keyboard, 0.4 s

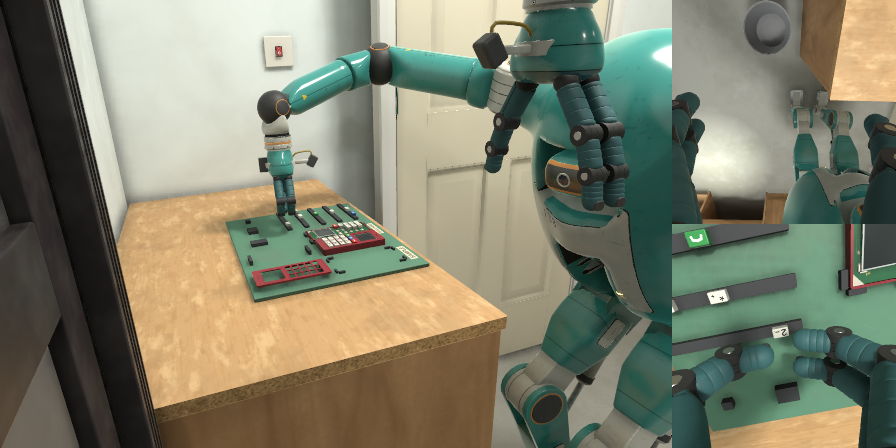R -130 313 961, 2 100 -6, 21 -6 -98, 13, tips 0 -16 130, 12 14 131, -12 14 130. L 198 111 434, 0 100 0, -31 0 95, 126, tips 0 75 145, 12 -74 147, -12 -74 147. Base. Camera 354, -2 33 94, 100 5 0

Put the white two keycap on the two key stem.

R> a2 f5 w1
